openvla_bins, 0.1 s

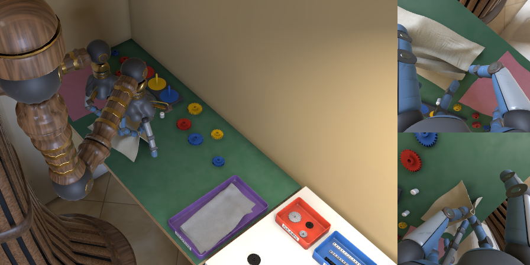R -206 -7 1886, -2 66 75, -88 35 -33, 0, tips 0 2 176, 115 0 177, 0 21 176, -116 0 177. L -343 -87 2010, -3 66 75, -88 34 -33, 40, tips 0 30 179, 144 0 160, 0 -30 179, -144 0 160. Base. Camera 2297, 3 -66 -75

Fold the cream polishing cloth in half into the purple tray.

128 128 127 128 128 128 0 128 128 128 128 128 128 128 128 128 128 128 128 128 128 128 128 129 130 52 128 128 128 128 128 128 128 128 128 128 128 128 128 128 128
